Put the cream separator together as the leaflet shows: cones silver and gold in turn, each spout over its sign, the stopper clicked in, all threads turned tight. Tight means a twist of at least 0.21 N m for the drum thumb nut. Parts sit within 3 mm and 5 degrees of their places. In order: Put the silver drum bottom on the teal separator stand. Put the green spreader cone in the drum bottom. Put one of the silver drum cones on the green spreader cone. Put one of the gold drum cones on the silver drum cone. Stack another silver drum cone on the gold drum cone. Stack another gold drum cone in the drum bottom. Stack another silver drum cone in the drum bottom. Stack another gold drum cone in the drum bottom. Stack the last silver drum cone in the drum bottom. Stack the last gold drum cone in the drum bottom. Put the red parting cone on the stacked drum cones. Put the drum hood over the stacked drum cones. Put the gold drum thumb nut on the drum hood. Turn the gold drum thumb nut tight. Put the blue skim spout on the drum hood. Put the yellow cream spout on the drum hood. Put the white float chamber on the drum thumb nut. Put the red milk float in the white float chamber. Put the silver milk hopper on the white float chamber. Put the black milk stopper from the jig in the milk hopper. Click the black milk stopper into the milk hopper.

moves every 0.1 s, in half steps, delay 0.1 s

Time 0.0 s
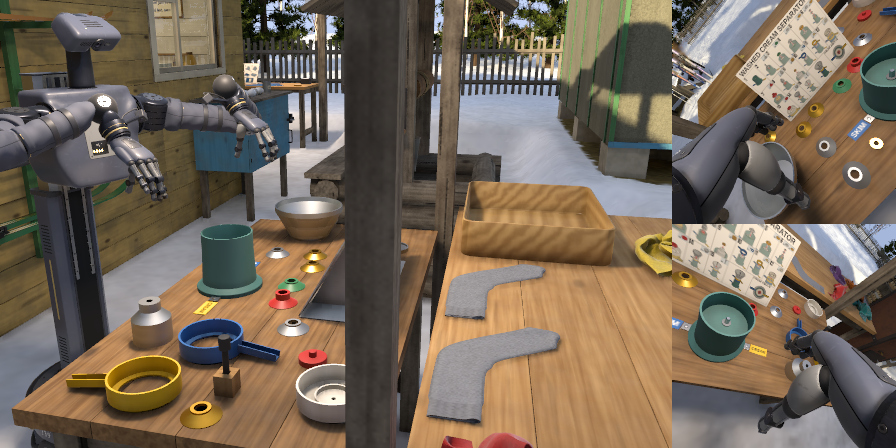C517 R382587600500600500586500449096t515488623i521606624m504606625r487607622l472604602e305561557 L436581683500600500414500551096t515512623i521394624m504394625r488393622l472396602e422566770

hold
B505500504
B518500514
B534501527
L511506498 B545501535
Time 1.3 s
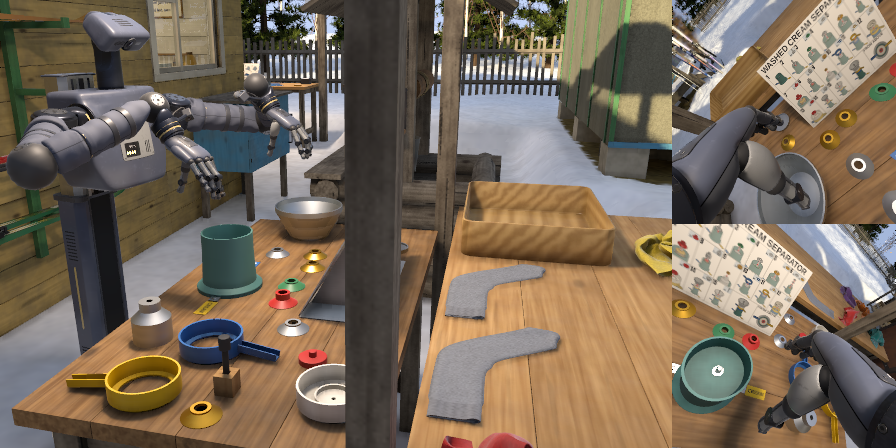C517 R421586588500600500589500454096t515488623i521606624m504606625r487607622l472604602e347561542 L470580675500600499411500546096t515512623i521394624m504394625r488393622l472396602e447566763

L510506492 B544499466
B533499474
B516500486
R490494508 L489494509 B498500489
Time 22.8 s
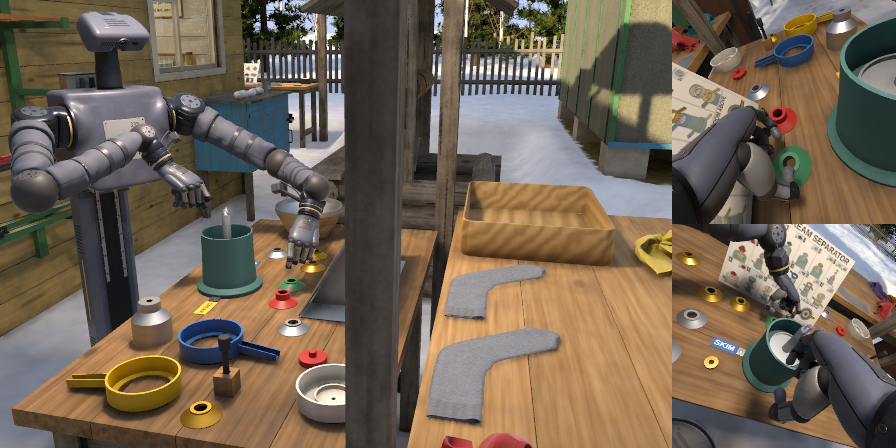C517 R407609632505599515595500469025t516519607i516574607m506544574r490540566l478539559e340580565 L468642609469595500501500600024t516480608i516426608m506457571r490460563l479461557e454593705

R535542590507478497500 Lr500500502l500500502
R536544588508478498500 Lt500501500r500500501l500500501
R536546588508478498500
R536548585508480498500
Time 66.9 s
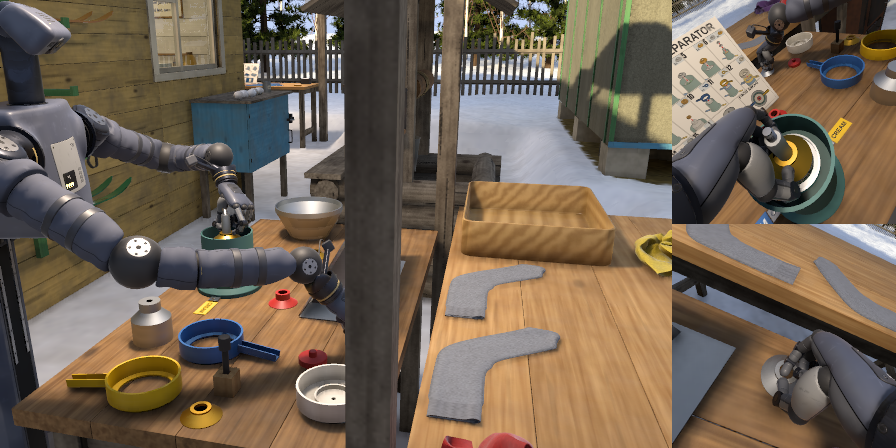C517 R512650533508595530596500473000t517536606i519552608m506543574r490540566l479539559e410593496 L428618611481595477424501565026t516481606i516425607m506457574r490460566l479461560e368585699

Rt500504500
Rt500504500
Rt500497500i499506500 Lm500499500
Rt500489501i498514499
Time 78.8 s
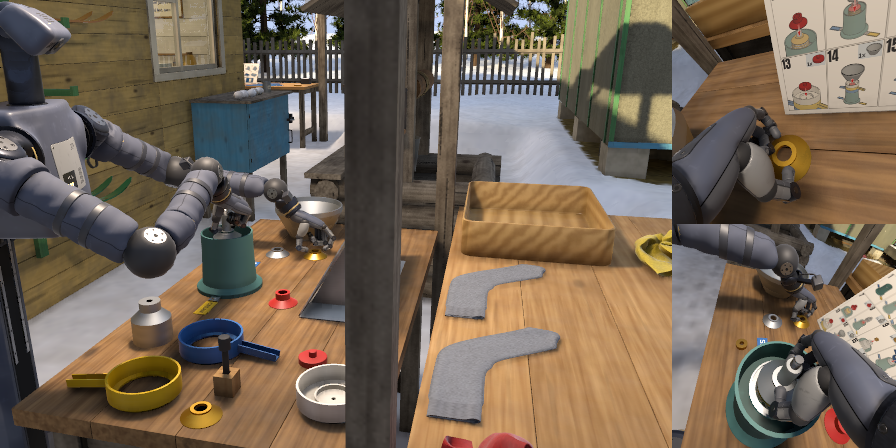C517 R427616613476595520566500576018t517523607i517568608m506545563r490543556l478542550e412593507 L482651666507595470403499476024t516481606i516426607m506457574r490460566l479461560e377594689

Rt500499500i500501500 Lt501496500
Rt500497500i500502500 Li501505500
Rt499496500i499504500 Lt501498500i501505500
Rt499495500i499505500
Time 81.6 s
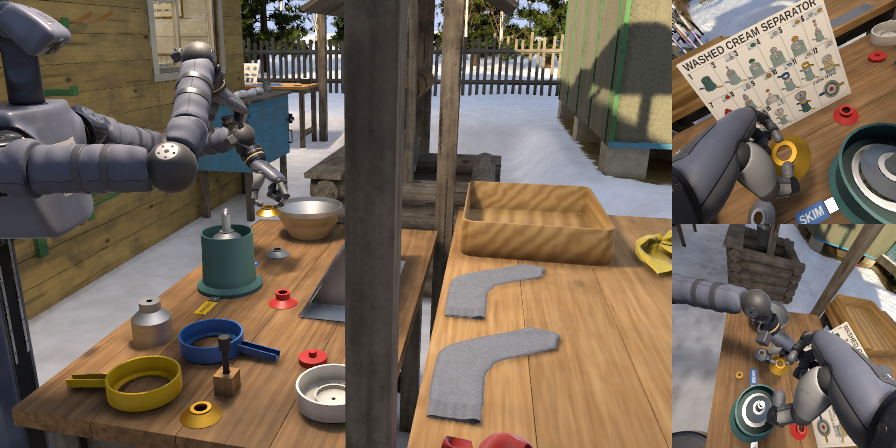C517 R428546613476595520565500576027t517518606i516576607m506543574r490540566l478539559e423552520 L447603631489595472408500539018t517477607i517431608m506455563r490458556l478458551e368577701

R500424500e495440511 L438442435499530502500
R500448500e494450501 L436446434499530502500
R501474498e496470495 L437458433499528502500
L441472438499526502500
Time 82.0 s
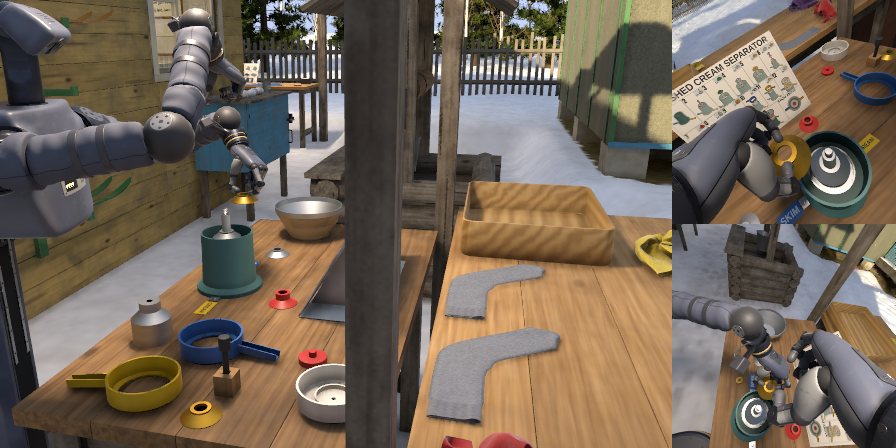C517 R428536613476595520565500576027t517518606i516576607m506543574r490540566l478539559e421541521 L433593617483595475418500557018t517477607i517431608m506455563r490458556l478458551e372575700

L455500452500522500500
L472526471500516500500
L486542485499510502500
L495542497
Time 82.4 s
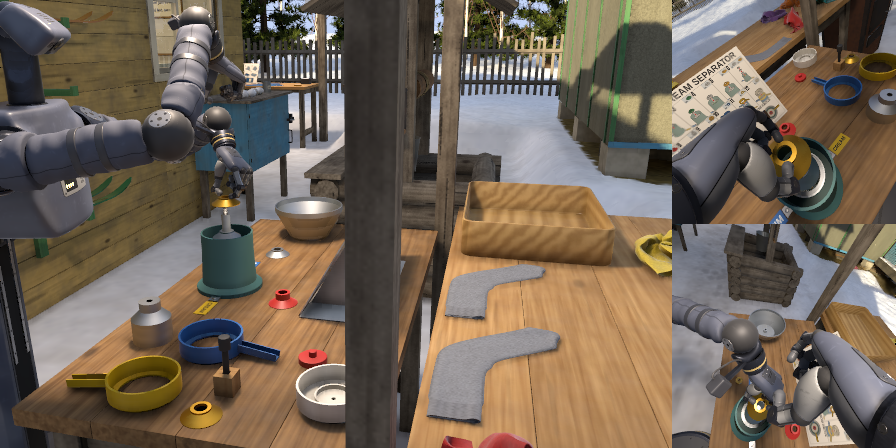C517 R428536613476595520565500576027t517518606i516576607m506543574r490540566l478539559e421541521 L427598611480595477425500566018t517476607i517431608m506455563r490458556l478458551e373578698

L500526500
hold
hold
hold
L500508500497500501500
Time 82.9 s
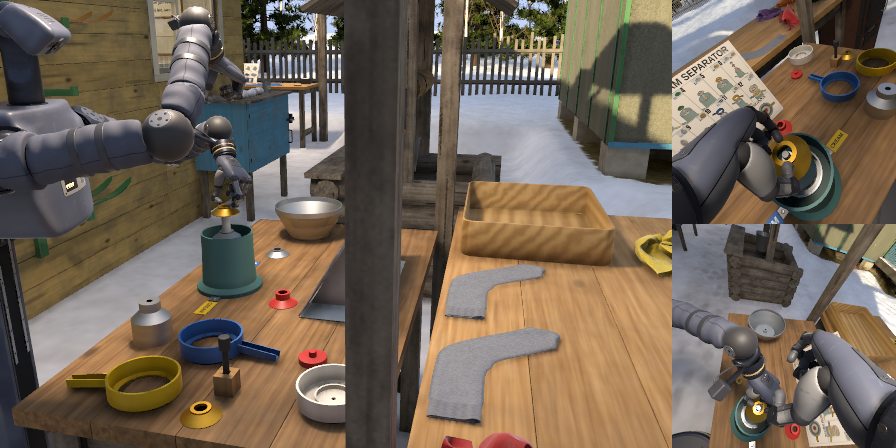C517 R428536613476595520566500576027t517518606i516576607m506543574r490540566l478539559e421541521 L428601611480595477425500566018t517476607i517431608m506455563r490458556l478458551e372579699

L500518500496500499500
L500526500
L500532500
L500544500
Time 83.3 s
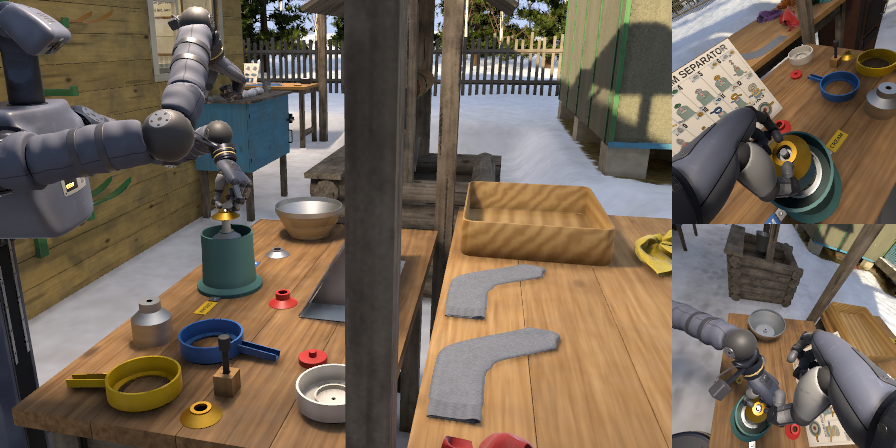C517 R428536613476595520566500576027t517518606i516576607m506543574r490540566l478539559e421541521 L428605611480595475425501566018t517476607i517431608m506455563r490458556l478458551e370581699

L498550499
L500544500
L500532500t499494498i501508497
L500518500t500498499i501503499
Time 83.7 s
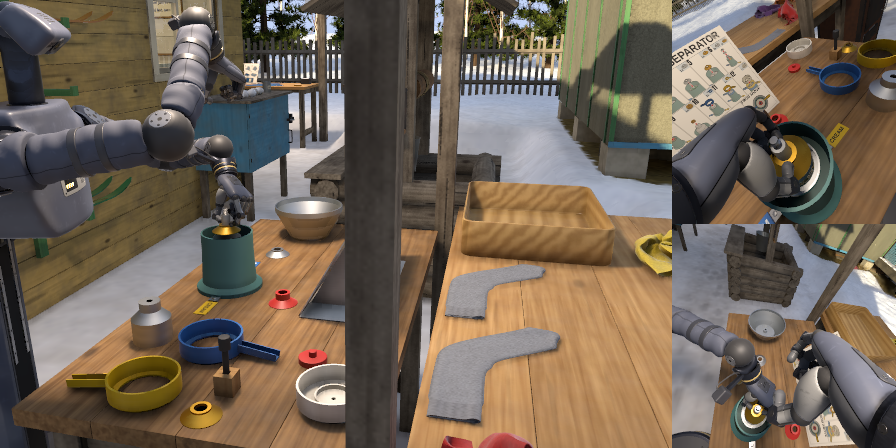C517 R428536613476595520566500576027t517518606i516576607m506543574r490540566l478539559e421541521 L428615611480595475425501566018t517477607i517431608m506455563r490458556l478458551e368584699

Lt500501500i500499500
Lt500503500i500498500
Lt499504500i499496500
Lt499505500i499493500m500501502r500501502l500501501
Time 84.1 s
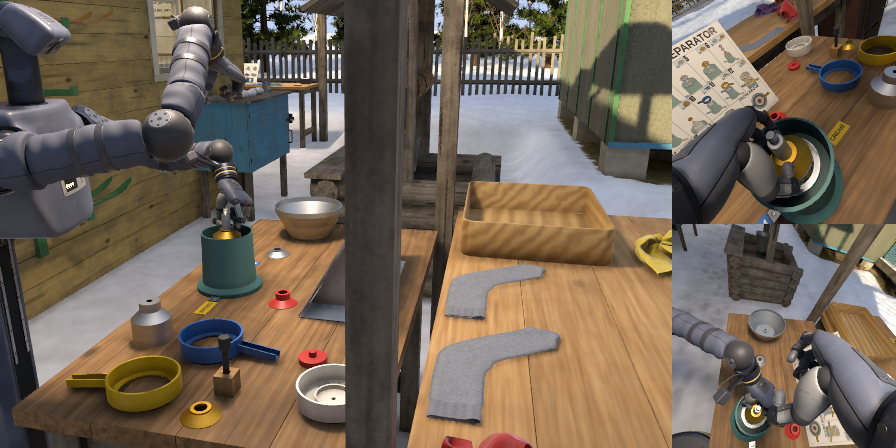C517 R428536613476595520566500576027t517518606i516576607m506543574r490540566l478539559e421541521 L428616611480595475425501566021t517478607i517430608m506455563r490458556l478458551e368584699

Lm500501506r500501504l500502503
Lt500501500m500502507l501502506
Lm500501507r500501507l501501503
Lm500500503r500501505
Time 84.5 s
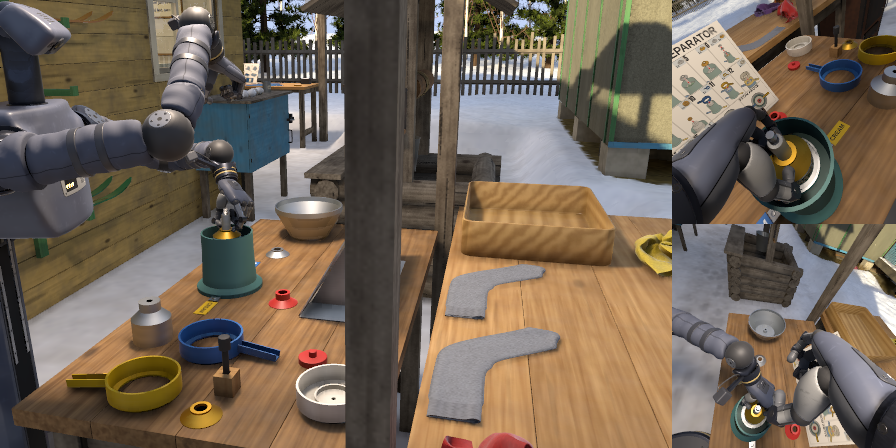C517 R428536613476595520565500576027t517518606i516576607m506543574r490540566l478539559e421541521 L428616611480595475425501566027t516482607i516424608m506457569r490459560l478460555e368584699

Lm500500503r500501505l500500502
Lm500500504r500500502
Li500501500m500499504r500500502
L498494499m500499504l500500502
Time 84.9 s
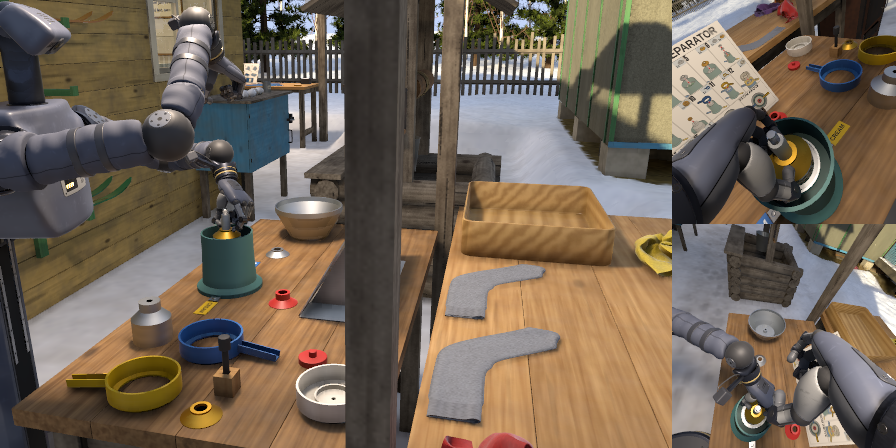C517 R428536613476595520565500576027t517518606i516576607m506543574r490540566l478539559e421541521 L428616611480595475425501566026t517482607i516424608m506457573r490460565l478460557e368584699

L498474499m500499503
L500448500l501500501
L500430500e518472502
L502426501500498500500t500501499i500499499m500500499l501501501
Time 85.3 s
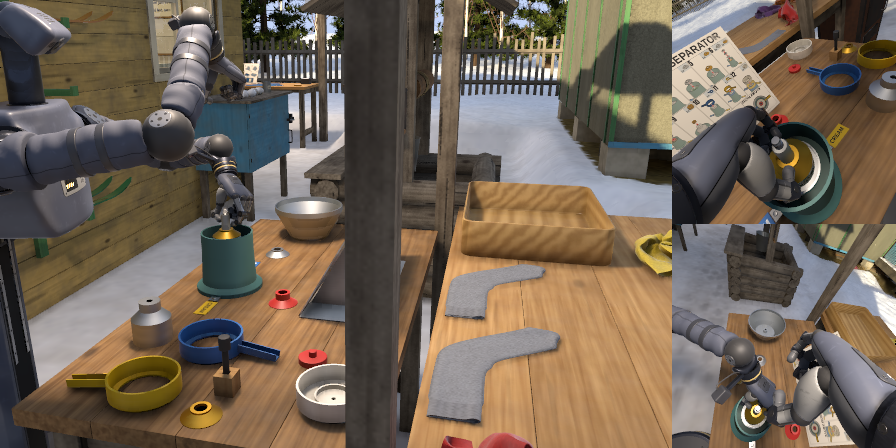C517 R428537613476595520565500576027t517518606i516576607m506543574r490540566l478539559e421541521 L428608611480595475425501566026t517482607i516425608m506456577r490460566l478460559e370581699

L505450513500492500500m500501498
L511482530500486500500
L521512551500476500500t499501500
L528532565500468500500m500500499
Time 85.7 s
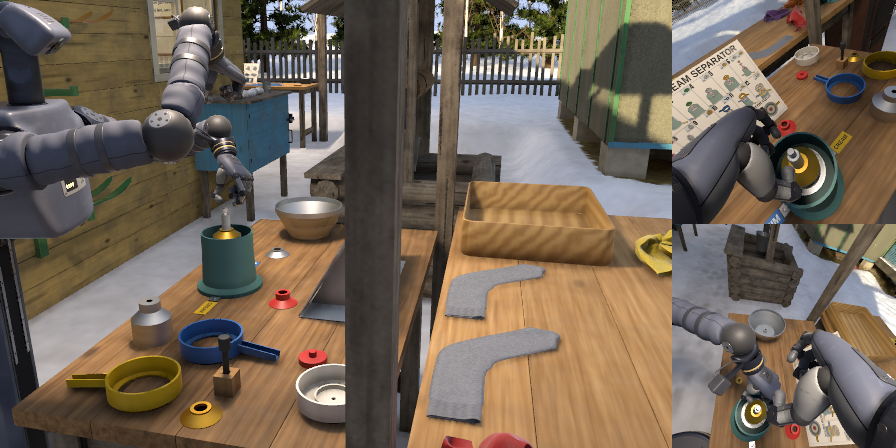C517 R428536613476595520565500576027t517518606i516576607m506543574r490540566l478539559e421541521 L430601617483595473418501557027t517482606i516424607m506457575r490460566l479461560e367577702

L529546571502464501500
L531550572502462501500
L531552572500462500500
L528554573500464500500
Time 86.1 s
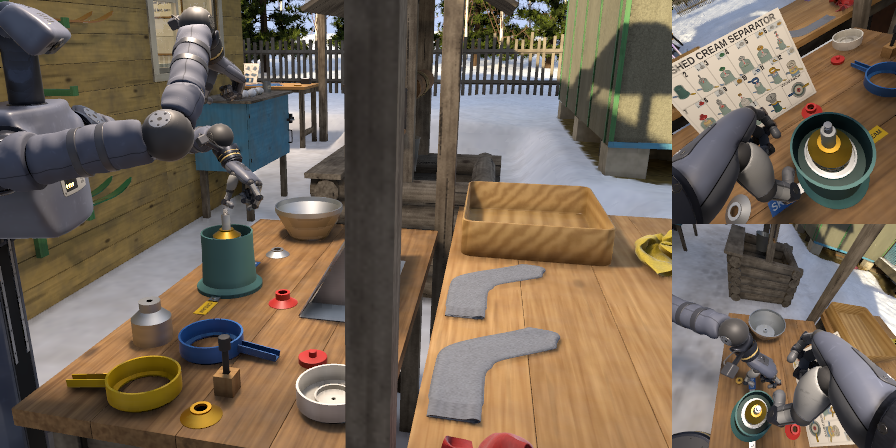C517 R428536613476595520565500576027t517518606i516576607m506543574r490540566l478539559e421541521 L436610631489595470407500536027t516483606i516424607m506457574r490460566l479461560e357574706

L528556573503462499500
L529556571503462499500
L528556568500462500500
L528556568500462500500
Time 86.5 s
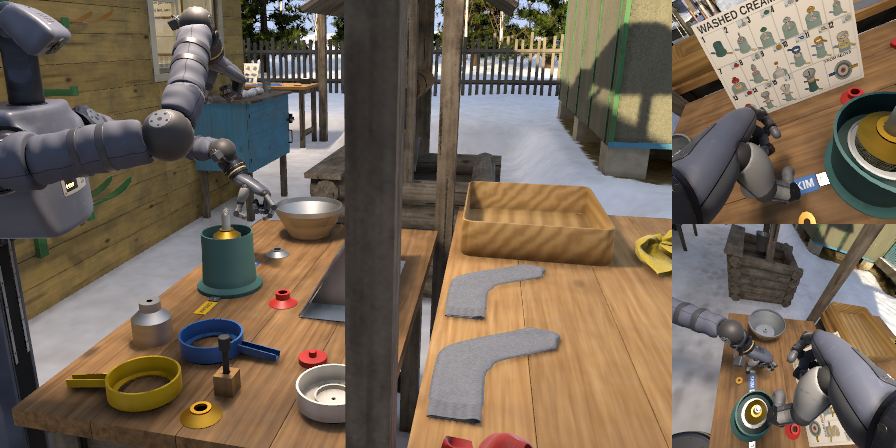C517 R428536613476595520566500576027t517518606i516576607m506543574r490540566l478539559e421541521 L444623648499595468400500505027t516483606i516424607m506457574r490460566l479461560e352574708

L528556568503462499500
L528556568503464499500
L528554565500464500500
L524550560500466500500
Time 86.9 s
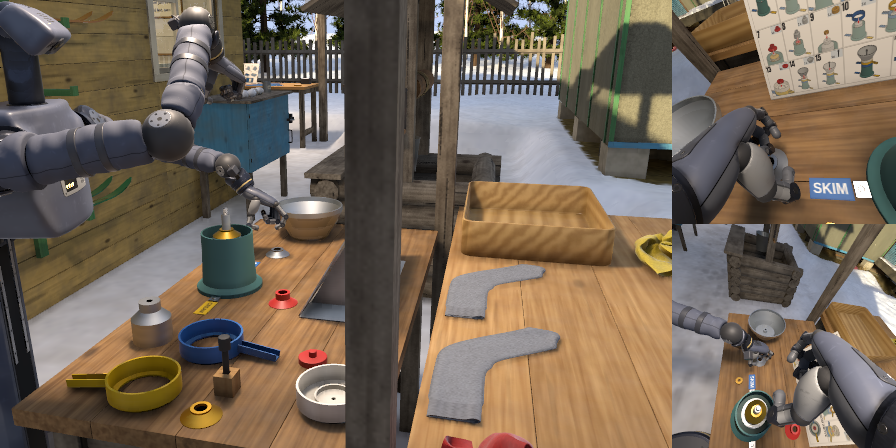C517 R428536613476595520566500576027t517518606i516576607m506543574r490540566l478539559e421541521 L449634661506595469402500481027t516483606i516424607m506457574r490460566l479461560e351577707

L520540545503474499500
L515528532503482499500
L508514517500490500500
L501504506500496500500
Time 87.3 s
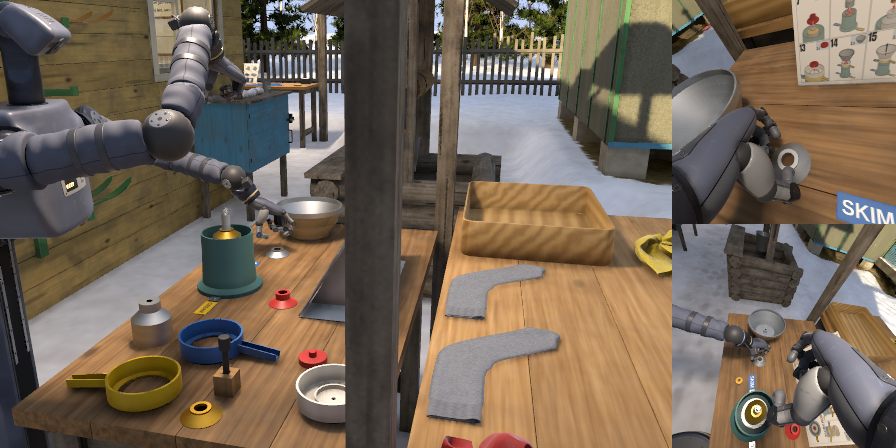C517 R428537613476595520566500576027t517518606i516576607m506543574r490540566l478539559e421541521 L454642671511595471407500463027t516483606i516424607m506457574r490460566l479461560e352581705

hold
hold
L501518498
L500536500e505508496
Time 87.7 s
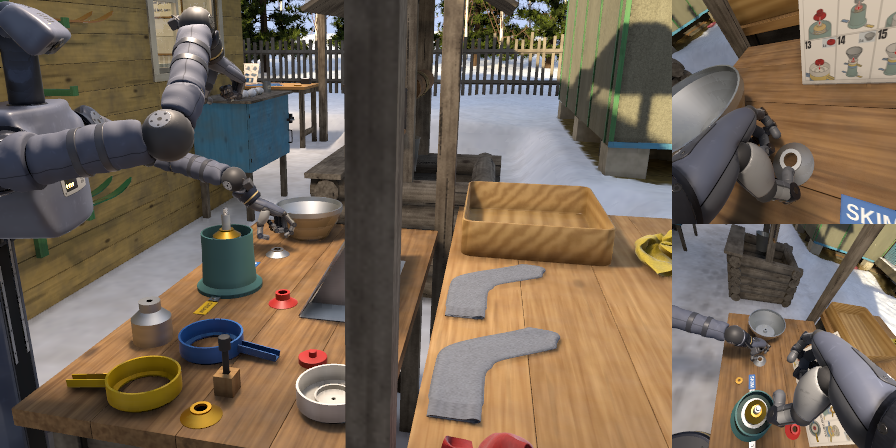C517 R428536613476595520565500576027t517518606i516576607m506543574r490540566l478539559e421541521 L454643671511595471407500463027t516483606i516424607m506457574r490460566l479461560e352581705

L498542499e503512495
L500532500
L498520499
hold
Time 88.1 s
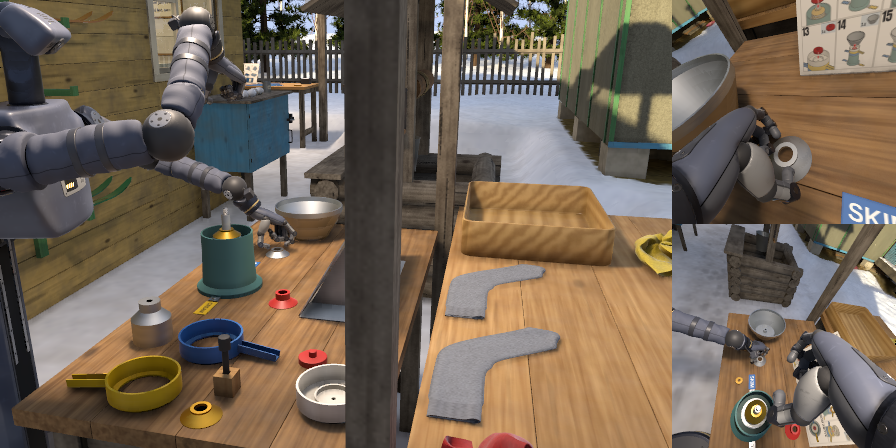C517 R428537613476595520566500576027t517518606i516576607m506543574r490540566l478539559e421541521 L453651671511595471407500463027t516483606i516424607m506457574r490460566l479461560e352584704

hold
Lt501496500i501504500
Lt501495500i501505500
hold
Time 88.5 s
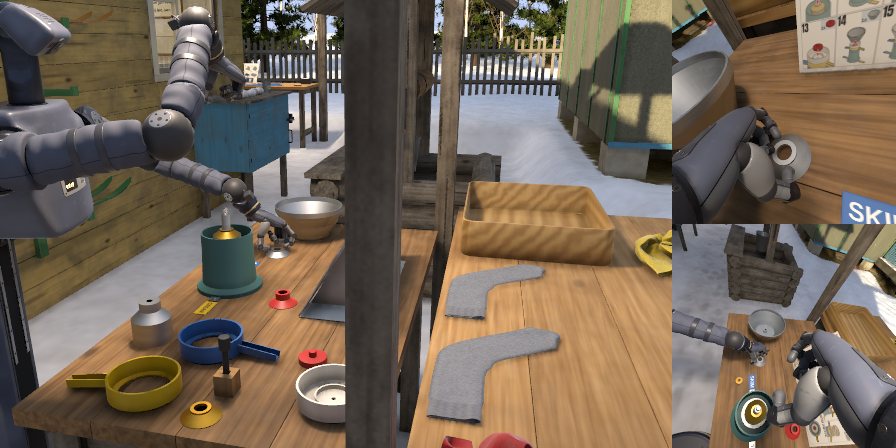C517 R428536613476595520565500576027t517518606i516576607m506543574r490540566l478539559e421541521 L453651671511595471407500463023t516480606i517427607m506457574r490460566l479461560e352584704

Li500505500
Lt500498500i500504500
Li500504500
Lt500504500i501504500
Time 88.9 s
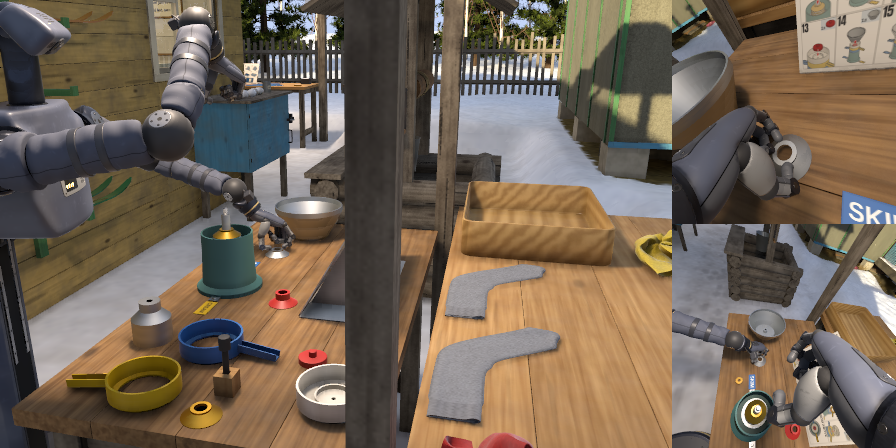C517 R428536613476595520565500576027t517518606i516576607m506543574r490540566l478539559e421541521 L453651671511595471407500463018t517477607i517431607m506457574r490460566l479461560e352584704

Lt500499499i500502499r500500499
Lt500495499i500503499m500500497r500500497l500500498
Lt501490498i501506498l501500497
Li502508497m500500497r500500497
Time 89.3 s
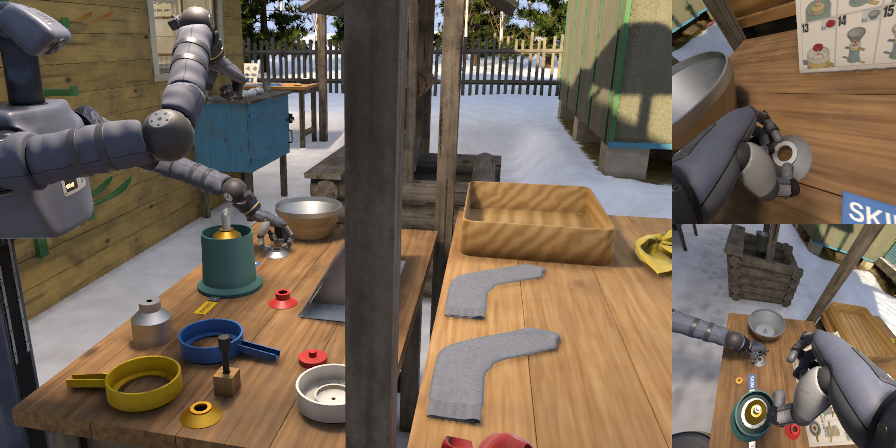C517 R428536613476595520565500576027t517518606i516576607m506543574r490540566l478539559e421541521 L453651671511595471407500463018t517477607i517432608m506456572r490460564l479461558e352584704

Li502509496m500500497r500500497l501499497
Li501510496m500500497r500500497
Lm500500497r500500497l500500498
Lm500500497r500500497l500500498
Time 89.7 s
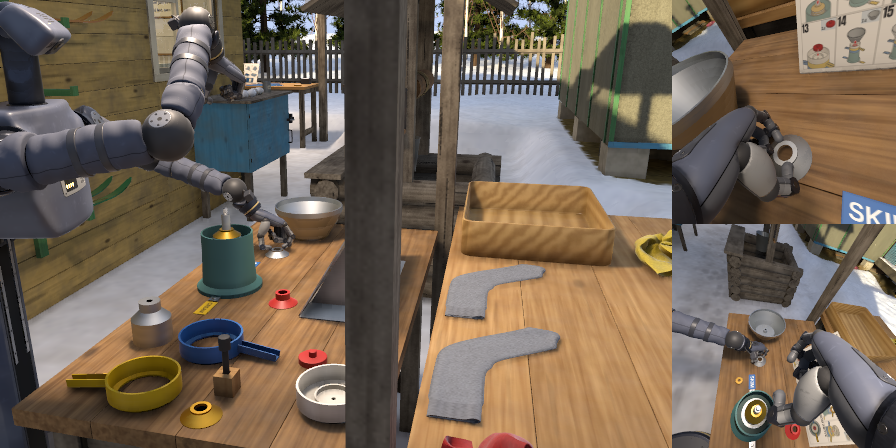C517 R428536613476595520565500576027t517518606i516576607m506543574r490540566l478539559e421541521 L453650671511595471407500463018t517477607i517432608m506456568r490460561l479460555e352584704

L501498498
L501486498i501509496m500500497r500499497l500499498
L500470500
L499456502t500492497m500500497l500499498
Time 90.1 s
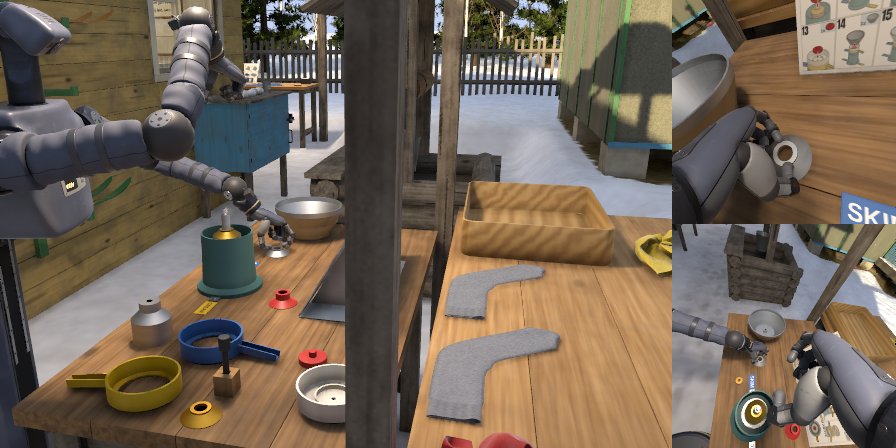C517 R428537613476595520566500576027t517518606i516576607m506543574r490540566l478539559e421541521 L453646671511595471407500463018t517477607i517432608m506456565r490459558l478460553e352582705

L498450499
L501456498m500499498r500499499l500499499
L501470498
L500486500500500500500
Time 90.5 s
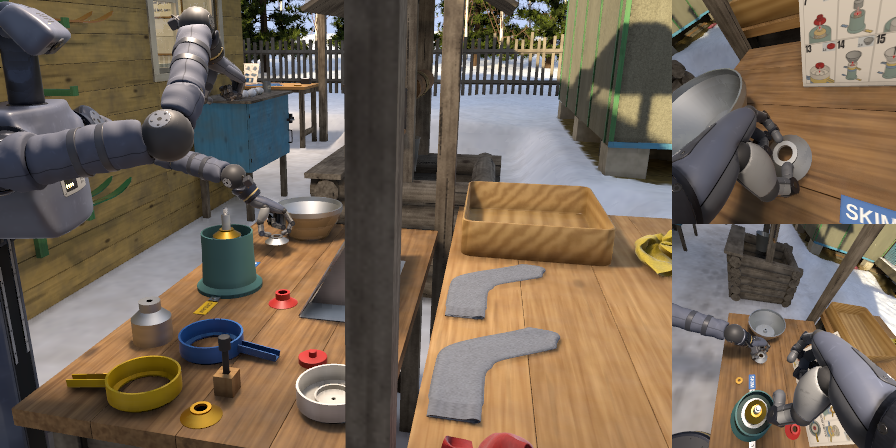C517 R428536613476595520565500576027t517518606i516576607m506543574r490540566l478539559e421541521 L453638670511595471407500463018t517477607i517432608m506455563r490459557l478458551e351579706

L500494500i502509496r499498499
hold
hold
R500498500
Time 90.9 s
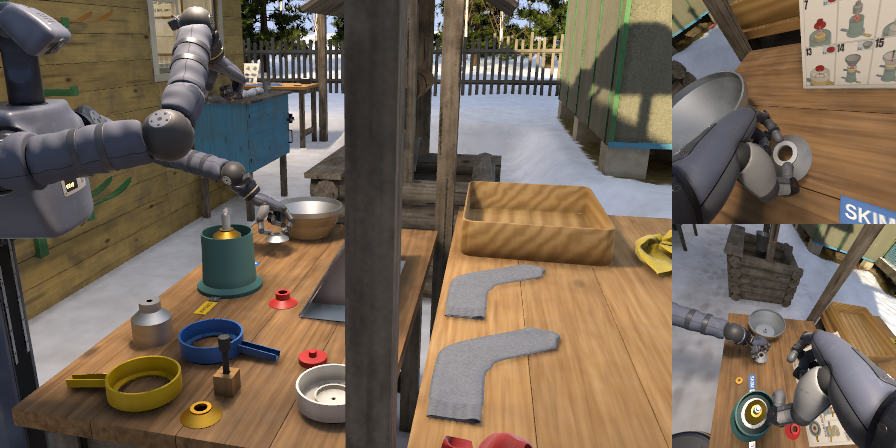C517 R428536613476595520566500576027t517518606i516576607m506543574r490540566l478539559e421541521 L453638671511595472407500463018t516477607i518432608m506455563r490457556l478458551e351578706

R500492500e500494500 L500494500e500492500
R498482499e500484500 L500482500e500480500
R498472499e500472500 L500470500e500468500
R498460499e500460500 L498460499e500460500
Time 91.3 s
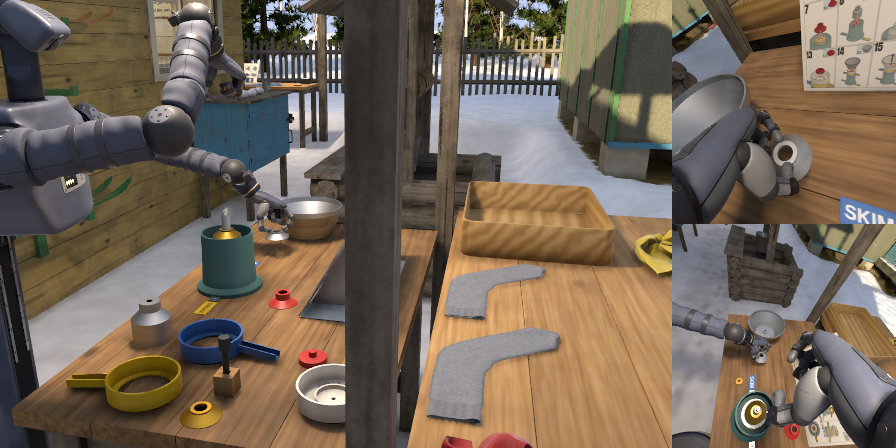C517 R428532613476595520566500576027t517518606i516576607m506543574r490540566l478539559e421537521 L454633671511595471407500463018t516477607i518432608m506455563r490457556l478458551e352574706

R500450500e499452502 L500450500e499454502
R500446500e498450503 L500446500e499452502
R500452500e499454502 L500452500e499456502
R501458498e500458500 L498458499e499460502
